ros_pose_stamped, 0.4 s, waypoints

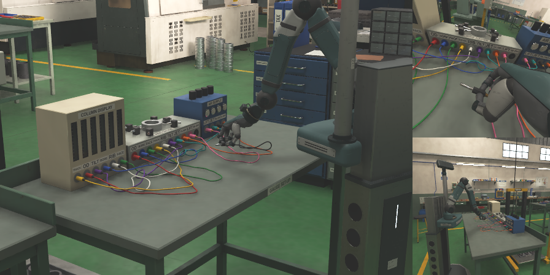R 392 310 63, -10 46 -88, 99 8 -7, 0, tips 18 35 106, 19 56 107, 6 44 63. Base. Camera -1464 1603 767, 80 -52 -28, -55 -84 0
pose: {position: {x: 0.3917, y: 0.3099, z: 0.0630}, orientation: {x: -0.665, y: -0.706, z: -0.138, w: 0.201}}
gripper: {position: 0.0000}
thumb: {thumb_x: 0.0184, thumb_y: 0.0351, thumb_z: 0.1057}
index: {index_x: 0.0186, index_y: 0.0564, index_z: 0.1072}
middle: {middle_x: 0.0065, middle_y: 0.0438, middle_z: 0.0634}
base: {forward: 0.0000, left: 0.0000, turn_left: 0.000}

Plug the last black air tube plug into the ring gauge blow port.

pose: {position: {x: 0.4636, y: 0.2901, z: 0.0890}, orientation: {x: -0.805, y: -0.506, z: -0.116, w: 0.288}}
thumb: {thumb_x: 0.0193, thumb_y: 0.0500, thumb_z: 0.0971}
index: {index_x: 0.0216, index_y: 0.0413, index_z: 0.0983}
middle: {middle_x: 0.0065, middle_y: 0.0442, middle_z: 0.0623}
base: {forward: -0.0001, left: 0.0000, turn_left: 0.000}
